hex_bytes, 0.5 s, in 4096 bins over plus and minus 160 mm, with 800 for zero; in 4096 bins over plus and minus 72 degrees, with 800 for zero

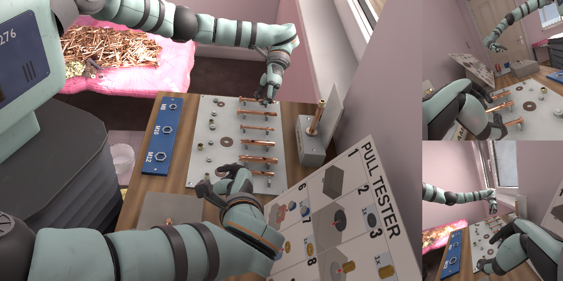R 25 492 377, -59 57 57, 70 0 71, 21, tips 13 16 104, 13 62 106, 5 37 62. L 153 583 699, -42 84 -36, -16 32 93, 14, tips 14 -20 90, 14 -57 91, 5 -37 62. Base. Camera 668, 3 72 69, 100 -4 0

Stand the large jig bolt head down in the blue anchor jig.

800800800800800800BCD8008008008008008008008008007579B18FE742770914D3C8017F07FB800800800800800800800800800
